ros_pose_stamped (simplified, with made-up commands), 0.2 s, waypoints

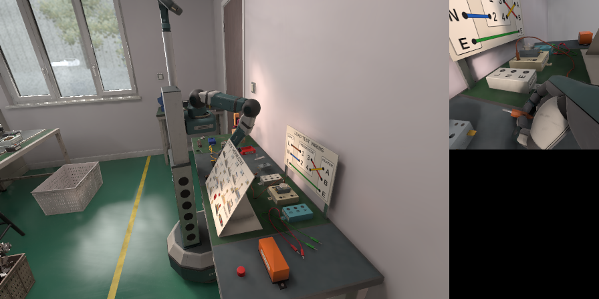R 330 -237 798, 75 -3 -66, -3 -100 1, 0, tips 18 36 106, 18 58 107, 6 44 65. Base. Camera -170 -1275 1491, 26 88 -40, 95 -30 -4
pose: {position: {x: 0.3301, y: -0.2372, z: 0.7984}, orientation: {x: 0.911, y: -0.014, z: 0.412, w: 0.010}}
gripper: {position: 0.0005}
thumb: {thumb_x: 0.0179, thumb_y: 0.0357, thumb_z: 0.1057}
index: {index_x: 0.0184, index_y: 0.0582, index_z: 0.1069}
middle: {middle_x: 0.0063, middle_y: 0.0442, middle_z: 0.0653}
base: {forward: 0.0000, left: 0.0000, turn_left: 0.000}

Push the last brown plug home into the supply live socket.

pose: {position: {x: 0.3302, y: -0.2373, z: 0.7975}, orientation: {x: 0.888, y: -0.034, z: 0.457, w: 0.018}}
thumb: {thumb_x: 0.0187, thumb_y: 0.0385, thumb_z: 0.1047}
index: {index_x: 0.0188, index_y: 0.0554, index_z: 0.1060}
middle: {middle_x: 0.0063, middle_y: 0.0450, middle_z: 0.0636}
